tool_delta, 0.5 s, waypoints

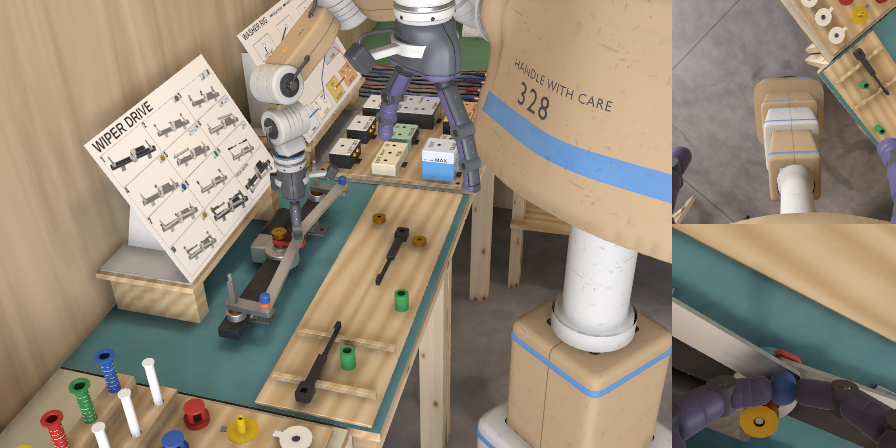R -132 825 1266, 0 100 0, 9 0 -100, 12, tips 0 -15 129, 0 14 130. L 69 389 738, 0 100 0, -54 0 84, 126, tips 0 75 146, 0 -74 147. Base. Camera 915, -4 54 84, 100 7 0

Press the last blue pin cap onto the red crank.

R501500506500500500488t500516490i500475483 L500500500 B500500500
